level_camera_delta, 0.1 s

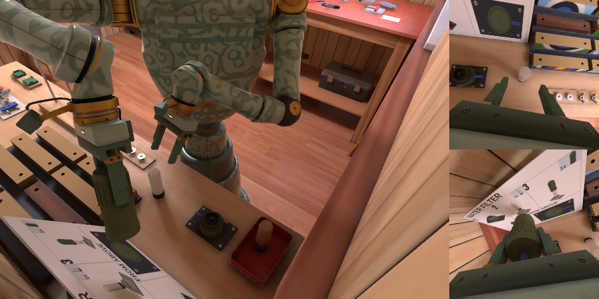R -171 379 271, 11 89 -45, -64 41 65, 54. L -147 540 516, -37 84 -39, -72 1 69, 64. Base. Camera 1531, 2 71 70, 100 -3 0

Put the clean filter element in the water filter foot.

R500500500500500500490 L491516491 B500500500
